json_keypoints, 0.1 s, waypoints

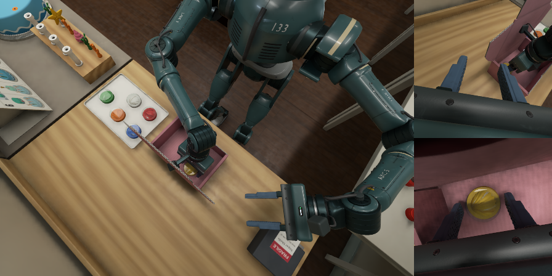R 559 66 29, 26 -2 -96, -8 -100 0, 66. L 573 269 224, 52 -72 -46, -81 -59 -1, 50. Base. Camera 626 155 698, -27 -16 -95, -59 81 3
{"right": {"points": [527.4, 68.0, 144.9, 562.1, 108.6, 29.2, 555.7, 23.0, 29.1]}, "left": {"points": [510.9, 355.3, 280.0, 545.2, 249.0, 223.9, 601.7, 289.8, 224.4]}, "base": [0.0, 0.0, 0.000]}

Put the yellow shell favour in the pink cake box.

{"right": {"points": [527.4, 68.5, 144.9, 562.5, 110.4, 29.1, 555.3, 21.0, 29.3]}, "left": {"points": [511.4, 354.7, 280.3, 545.0, 248.5, 223.5, 601.6, 289.1, 224.0]}, "base": [0.2, 0.0, 0.000]}
